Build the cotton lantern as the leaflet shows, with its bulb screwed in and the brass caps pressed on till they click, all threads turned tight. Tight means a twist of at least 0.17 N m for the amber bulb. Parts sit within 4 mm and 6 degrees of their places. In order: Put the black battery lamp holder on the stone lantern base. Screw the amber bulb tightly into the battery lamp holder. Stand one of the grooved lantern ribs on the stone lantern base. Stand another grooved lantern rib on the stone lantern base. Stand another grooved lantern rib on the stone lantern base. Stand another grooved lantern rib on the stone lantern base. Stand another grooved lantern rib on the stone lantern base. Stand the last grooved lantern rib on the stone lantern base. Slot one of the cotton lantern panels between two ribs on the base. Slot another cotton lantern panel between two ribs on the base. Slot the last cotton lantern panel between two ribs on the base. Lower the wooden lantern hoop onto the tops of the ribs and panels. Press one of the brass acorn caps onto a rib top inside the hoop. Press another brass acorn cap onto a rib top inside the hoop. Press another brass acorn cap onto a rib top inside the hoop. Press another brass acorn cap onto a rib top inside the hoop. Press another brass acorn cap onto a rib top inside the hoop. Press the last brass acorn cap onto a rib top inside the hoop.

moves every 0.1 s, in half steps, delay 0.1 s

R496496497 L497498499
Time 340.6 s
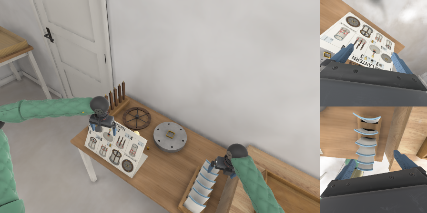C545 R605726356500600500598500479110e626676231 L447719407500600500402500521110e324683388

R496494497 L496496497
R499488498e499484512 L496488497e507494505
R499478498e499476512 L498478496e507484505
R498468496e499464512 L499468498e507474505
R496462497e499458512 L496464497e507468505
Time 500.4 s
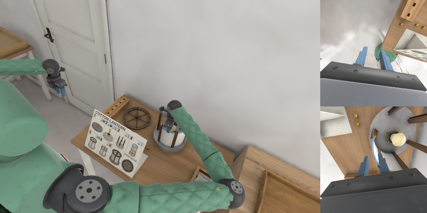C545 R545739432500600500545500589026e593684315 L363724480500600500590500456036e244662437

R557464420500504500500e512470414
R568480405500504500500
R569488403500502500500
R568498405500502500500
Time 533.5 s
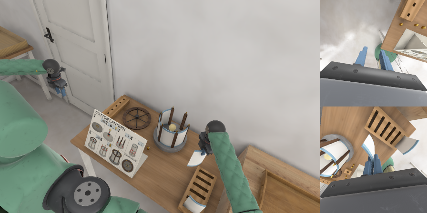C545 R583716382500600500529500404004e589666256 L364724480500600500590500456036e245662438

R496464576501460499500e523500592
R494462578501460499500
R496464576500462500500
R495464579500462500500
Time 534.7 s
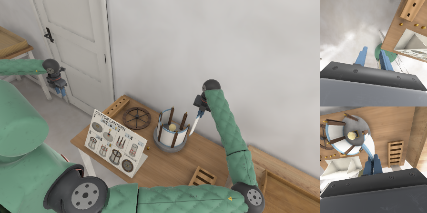C545 R581696432500600500591500458004e595663308 L364724480500600500590500456036e244662437

R497476581500462500500
R497482581500462500500
R498490579501462499500
R499506568501464499500
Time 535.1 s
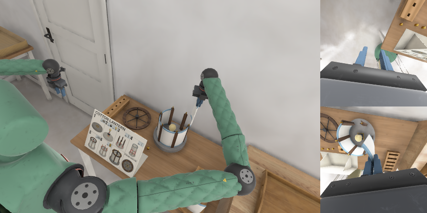C545 R580692449500600499599500484004e593662325 L363724480500600500590500456036e244662437

R499520549501470499500
R500532524500482500500
R501532507501490501500
R503520497
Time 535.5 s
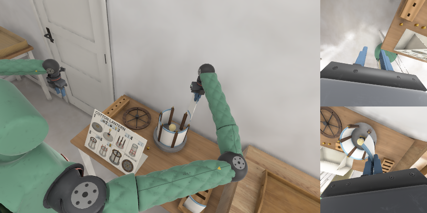C545 R580697460500600499600500506004e590665336 L363724480500600500590500456036e244662437

R502504496501500499500
hold
hold
R500498497
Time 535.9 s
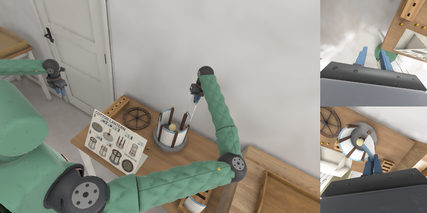C545 R580699460500600500600500507004e590665336 L363724479500600500590500456036e244662437

hold
R503498495
R505498493
R505498493
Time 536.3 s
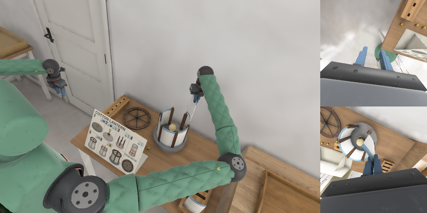C545 R580699460500600500600500506004e590665335 L363724480500600500590500456036e244662437

hold
hold
hold
R500500497
R500506497
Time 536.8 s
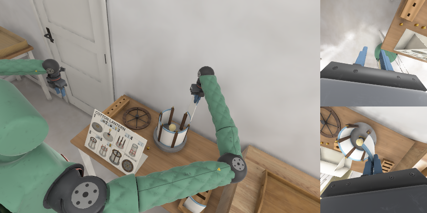C545 R581699460500600500600500506004e590665335 L363724480500600500590500456036e244662437

R500508497
R499508496
R499508496
R500510497
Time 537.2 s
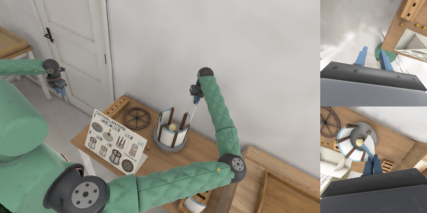C545 R580701460500600500600500506004e590666335 L363724480500600500590500456036e244662437

R500508497
R500508497
R502508496
R502508496
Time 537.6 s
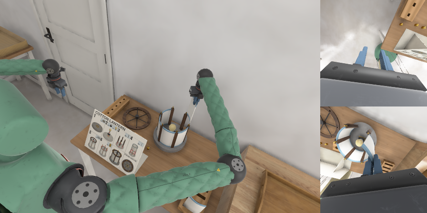C545 R580703460500600500600500506004e590667335 L363724480500600500590500456036e244662437

R500508497
R500508497
R500508497
R500508497
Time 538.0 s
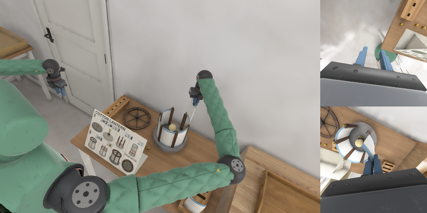C545 R581706460500600500600500506004e590668335 L363724480500600500590500456036e244662437

R500508497
R502508496
R502508496
R502508496e496502514
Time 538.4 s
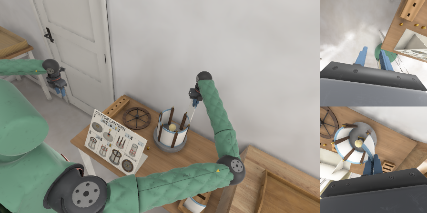C545 R581708460500600500600500506004e590669334 L363724480500600500590500456036e244662437

R500506497e497500511
hold
hold
hold
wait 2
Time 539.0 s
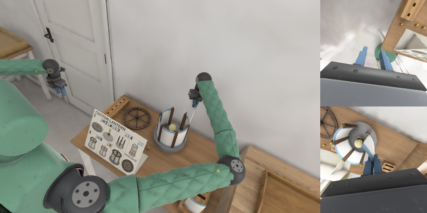C545 R581709460500600500600500506004e590669334 L363724480500600500590500456036e244662437

hold
R500496497
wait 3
R499534496
R499572496
R502600496
R503606497e494542508
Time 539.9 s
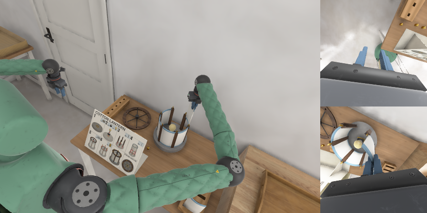C545 R580716460500600500600500506004e590672334 L363724480500600500590500456036e244662437

R500608497
R500606497
R500594497
R500578497
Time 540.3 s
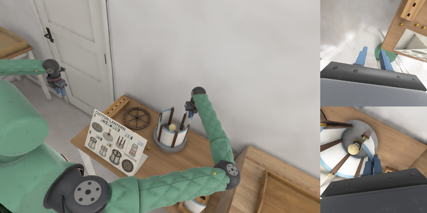C545 R580739460500600499600500506004e590681333 L363724480500600500590500456036e244662437

R500558497
R500540497500500500518e492518515
R502520496e495506512
hold
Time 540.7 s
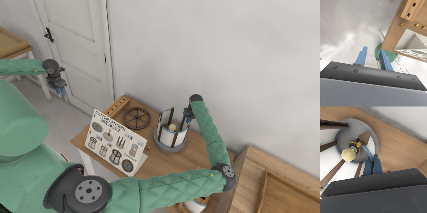C545 R580752460500600499600500506013e589687334 L363724480500600500590500456036e244662437

hold
R500490497
R500462497
R500428494501498501504
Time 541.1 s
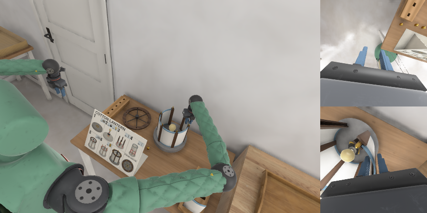C545 R580753460500600499600500506022e589686334 L363724480500600500590500456036e244662437

R501406483501492501500
R501406462500486500500
R500428431500480500500e516468448
R499460399500478500500
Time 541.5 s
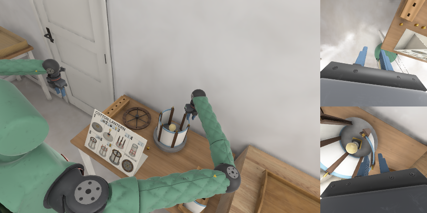C545 R580735455500600500599500513026e592679326 L363724480500600500590500456036e244662437

R498486384500476500500
R497502379500478500500
R498506381499478501500
R497508379499478501500e503492398
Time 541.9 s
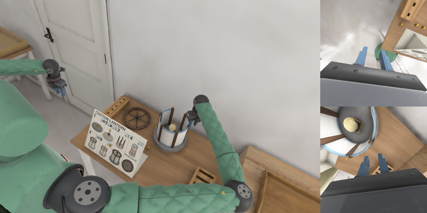C545 R580732436501600501596499527026e594677309 L363724479500600500590500456036e244662437

R497508382499476501500e500484398
R497508379500476500500
R498506381500478500500
R497504379499478501500
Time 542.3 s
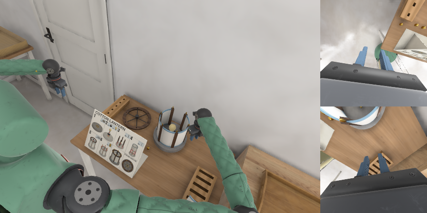C545 R579734408501600501589499545026e594673279 L363724480500600500590500456036e244663437

R498506381499478501500
R497508382499478501500
R497506382500478500500
R495504384500478500500
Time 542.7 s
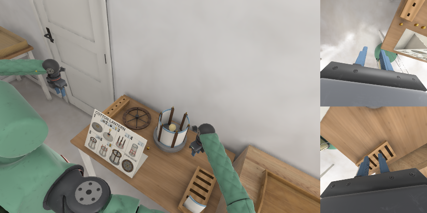C545 R579735387500600500582500557026e590670261 L363724479500600500590500456036e244663437

R496504381499478501500
R495504384499476501500
R495506384500478500500
R495506384500478500500
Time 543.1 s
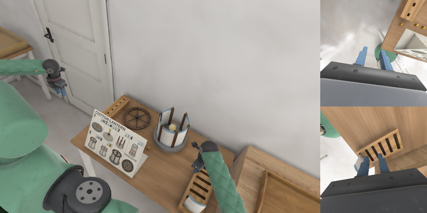C545 R579737360500600500570500571026e578661232 L364724479500600500590500456036e244663438

R497508382500478500500
R497510385500478500500e436464413
R496524399499480501500e445472429
R497536422499482501500e460484452
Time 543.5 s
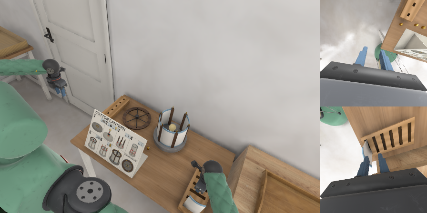C545 R578739336500600500559499581026e564653212 L364724479500600500590500456036e245662438

R498544456500488500500
R500540482500494500500
R500522497
R499508499
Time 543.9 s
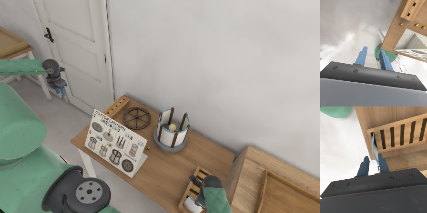C545 R578748328500600500552500585026e562652210 L364724480500600500590500456036e245662438

hold
hold
hold
hold
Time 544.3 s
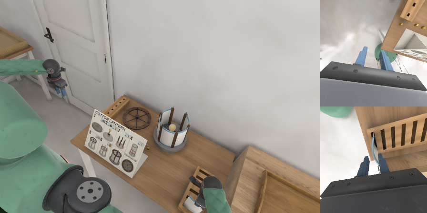C545 R578749328500600500553500585026e562652210 L364724479500600500590500456036e245662438

R499498501
R497498503
hold
hold
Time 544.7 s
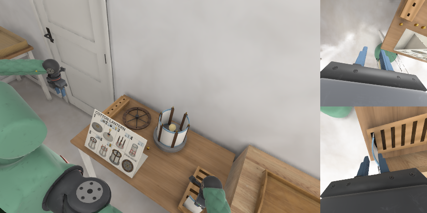C545 R578749329500600500553500585026e562652210 L364724480500600500590500456036e245662438

hold
R496516498
R496536501
R496546501
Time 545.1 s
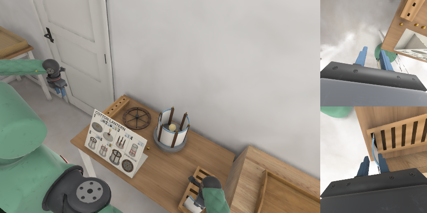C545 R577752329500600500553500585026e563653211 L363724479500600500590500456036e245662438

R499542501
R499534499
R499522499
R499508499
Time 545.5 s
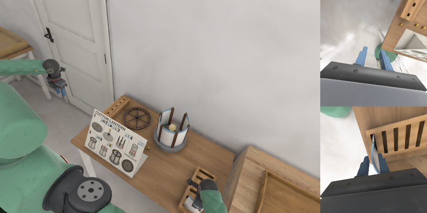C545 R578759329500600500553500585026e565653214 L364724480500600500590500456036e245662438

hold
hold
R497498500500500500480
hold
R499498499
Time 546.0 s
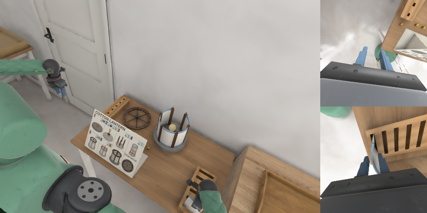C545 R578760329500600500553500585020e566654214 L364724479500600500590500456036e245662438

hold
hold
hold
R499472499
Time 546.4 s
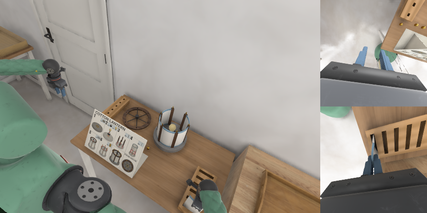C545 R578760329500600500553500585004e566654214 L364724479500600500590500456036e245662438

R499446499
R499430499e487496485
R496426498500502500500e487498485
R499418501500516500500e488498487
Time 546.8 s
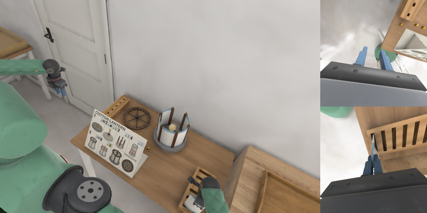C545 R578750329500600500553500585004e563652211 L364724479500600500590500456036e245662438

R498416504500530500500e491502490
R498416513500538500500e499506499
R496416522500542500500e508506509
R497424535500542500500e523514525
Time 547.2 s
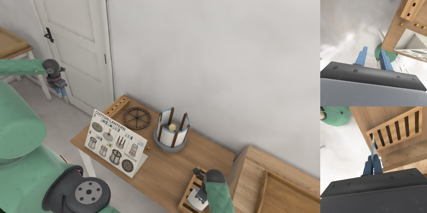C545 R577733331500600500569500572004e561652208 L364724479500600500590500456036e245662438

R496432547500540500500
R495444561500540500500
R493462570500540500500
R493470576500542500500
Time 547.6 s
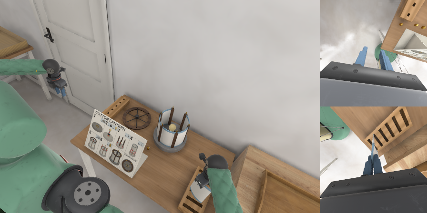C545 R577721341500600500587500549004e566655214 L364724479500600500590500456036e245662438

R493474579500542500500
R491476580500540500500
R491476580500540500500
R493476579500540500500
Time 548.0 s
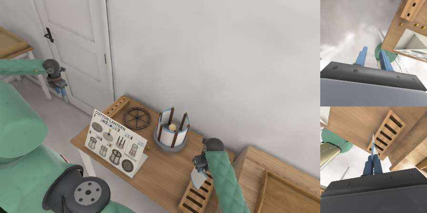C545 R575716360500600500598500518004e579660234 L364724480500600500590500456036e245662438

R493476579501540499500
R493476579501540499500
R493476579500542500500
R492474582500542500500
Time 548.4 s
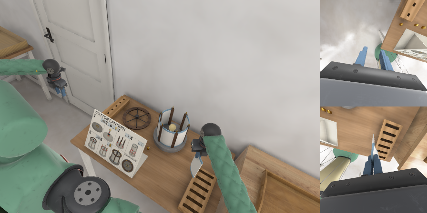C545 R574711377500600500599500489004e587664251 L364724479500600500590500456036e245662438

R492476582500542500500
R493476579501540499500
R493476576501540499500e523504595
R494474578501540499500e520504592
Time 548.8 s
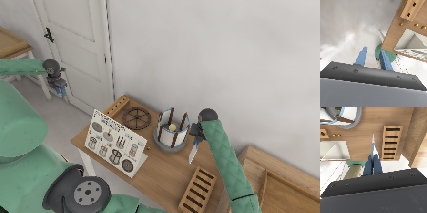C545 R573707392500600500593500464004e591667265 L364724480500600500590500456036e245662438

R494474580500542500500e517504600
R493476579500542500500
R493476579500540500500
R493478579501540499500
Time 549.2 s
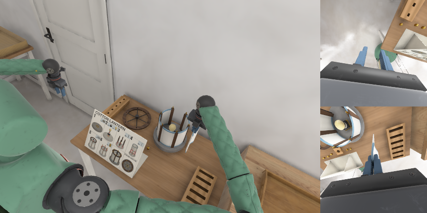C545 R571702411500600499576500435004e595667288 L363724480500600500590500456036e244662437

R493476579501540499500
R493476579501542499500
R494474578500540500500
R494474580500540500500e494494599
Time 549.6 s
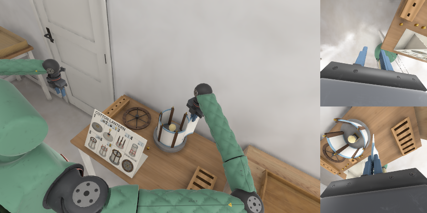C545 R570698425500600500557500418004e595668301 L363724480500600500590500456036e244662437

R495476579501540499500e492492593
R493476579503542500500e489494590
R494474578503542500500e486494587
R494476578500540500500e482492594
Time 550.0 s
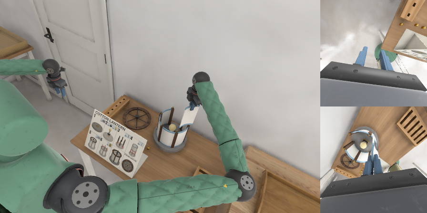C545 R569694442500600500531500405004e594666319 L363724480500600500590500456036e244662437

R494474578500540500500
R496476576501540499500
R497478575501540499500
R494476578501540499500
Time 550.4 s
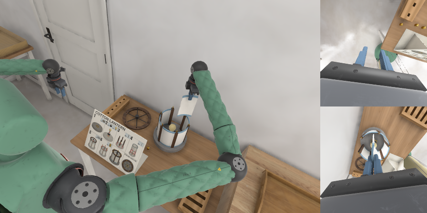C545 R568689459500600500503500400004e590664335 L363724480500600500590500456036e244661437

R494480578501540499500
R494494578501540499500e467492586
R496512571500540500500e467498577
R497532551500538500500
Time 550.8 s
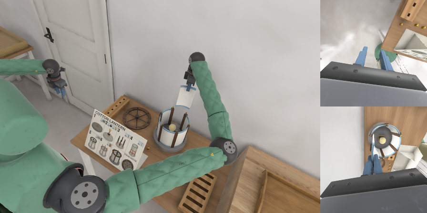C545 R566688478500600499470499405004e583662355 L363725480500600500590500456036e244662437

R500546530501532499500
R502548509503520500500
R500542500503510500500
R502522496
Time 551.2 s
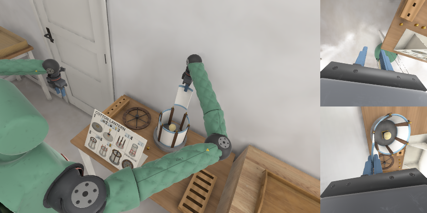C545 R566698482500600500455500411004e582666358 L363724480500600500590500456036e244662437

R499506496500502500500
hold
R499496499500500500500
hold
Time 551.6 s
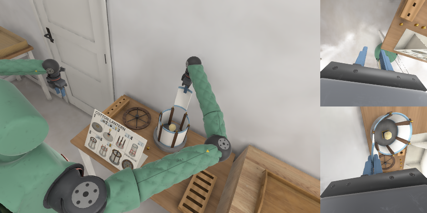C545 R566699482500600500454500411004e582667358 L363724480500600500590500456036e244662437

hold
R503498495
R503498492
hold
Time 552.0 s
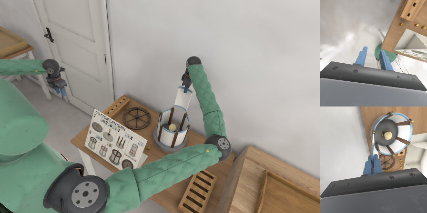C545 R566699482500600500454500411004e582667358 L363724480500600500590500456036e244662437

hold
hold
R500498497
R501502499
R501506499
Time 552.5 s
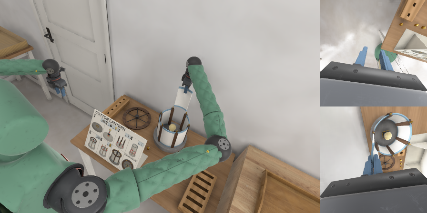C545 R566699482500600500454500411004e582667357 L363724480500600500590500456036e244662437

R500508497
R500508497
R500508497
R500508497
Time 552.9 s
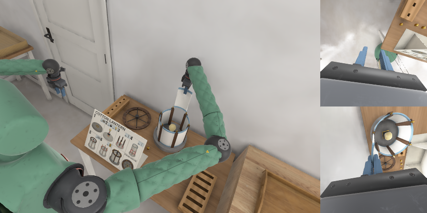C545 R566702482500600500454500411004e582668357 L363724480500600500590500456036e244662437

R500508497
R502508496
R502508496
R500508494
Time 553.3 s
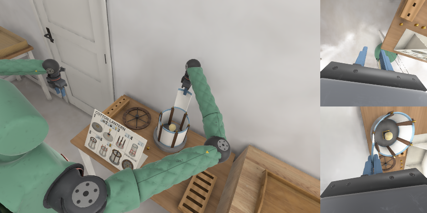C545 R567703482500600500454500411004e582669357 L363724480500600500590500456036e244662437

R499508496
R500508497e494502511
R500508497
R502508496
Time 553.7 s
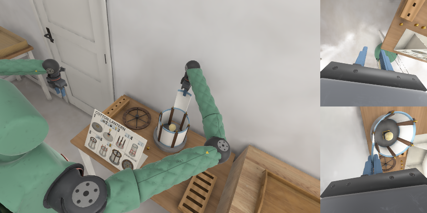C545 R566706482500600500454500411004e582670357 L363724480500600500590500456036e244662437

R502510496
R500508497
R500508497
R500506497
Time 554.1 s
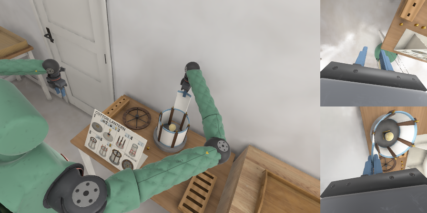C545 R566708482500600500454500411004e582671357 L363724480500600500590500456036e244662437

hold
hold
hold
R502534496
R502572496
